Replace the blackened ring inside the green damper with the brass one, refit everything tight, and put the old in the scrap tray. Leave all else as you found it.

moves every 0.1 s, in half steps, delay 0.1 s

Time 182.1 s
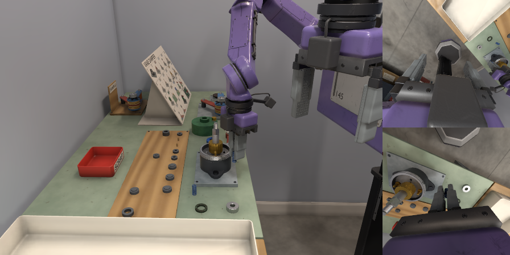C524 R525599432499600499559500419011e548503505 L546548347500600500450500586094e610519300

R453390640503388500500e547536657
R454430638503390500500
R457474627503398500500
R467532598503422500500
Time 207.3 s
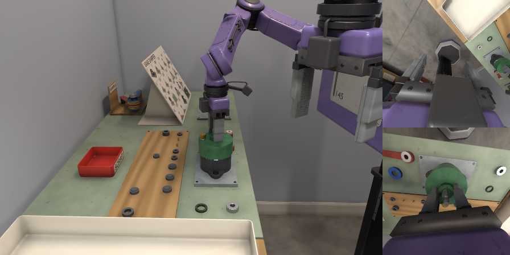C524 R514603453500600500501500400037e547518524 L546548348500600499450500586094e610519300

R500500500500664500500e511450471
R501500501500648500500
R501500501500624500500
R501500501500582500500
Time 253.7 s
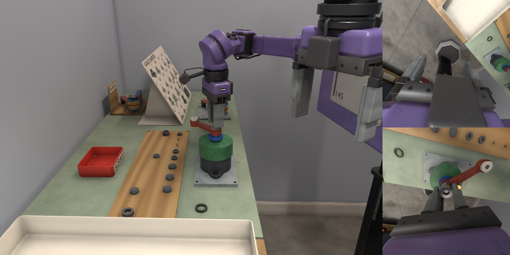C524 R514592453500600500490500600031e544544531 L546548348500600499450500586094e610520300

R503504500500672500500
R501504499500672500500e504462498
R501504499500672500500
R501504499499672499500e506462497
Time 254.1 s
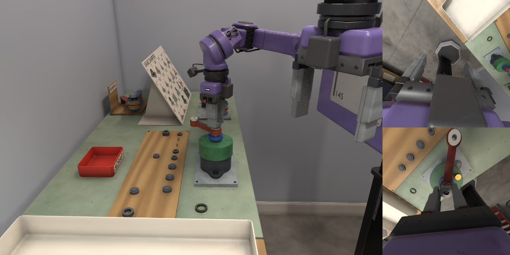C524 R514592453500600500563500577031e545539531 L546548348500600499450500586094e610520300

R501504499499674499500
R501504499500674500500e507462498
R501504499500674500500
R501504499500672500500e505462491
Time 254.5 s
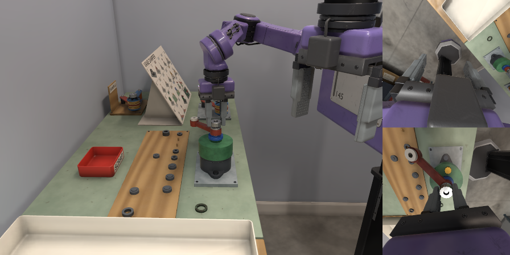C524 R514592453500600500599500487031e546531531 L546548348500600499450500586094e610520300

R501504499500672500500
R501504499500672500500e508460491
R501504499500672500500
R500504500500672500500e510456487
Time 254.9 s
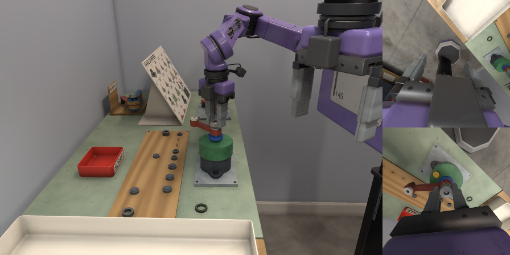C524 R514592453500600500552500414031e547525529 L546548348500600499450500586094e610520300

R500504500499672499500
R500504500500668500500e511454483
R500504500500654500500
R500504500500630500500
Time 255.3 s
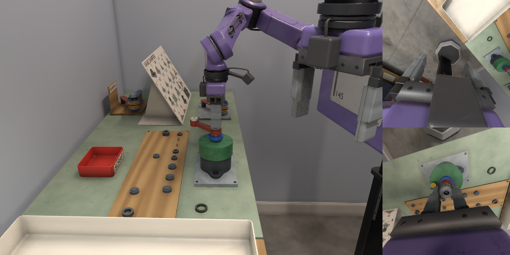C524 R514592453500600500466500406031e549517527 L546548347500600499450500586094e610520300

R500504500500590500500e508474488
hold
hold
hold
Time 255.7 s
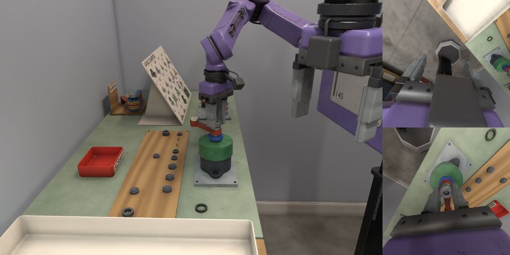C524 R514592453500600500427500432031e550514525 L546548347500600500450500586094e610520300

hold
hold
R500504500500498500514
R500504500500492500500
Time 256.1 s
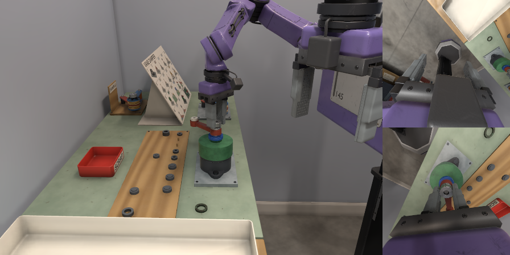C524 R514592453500600500426500433031e550514525 L546548347500600500450500586094e610520300

R500502500500466500500
R500500500500434500500e493522510
R500498500500394500500
R500500500500362500500e486546517
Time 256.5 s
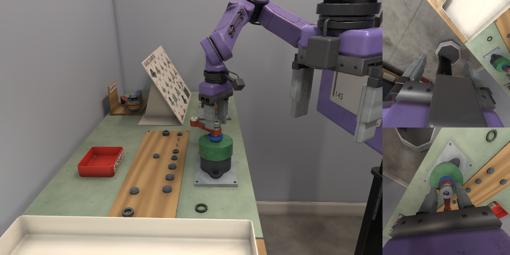C524 R514593453500600500435500424045e550515526 L546548348500600499450500586094e610520300

R500500500500342500500
R500500500500334500500e486552517
R499500501500330500500
R500500500500330500500e489550514
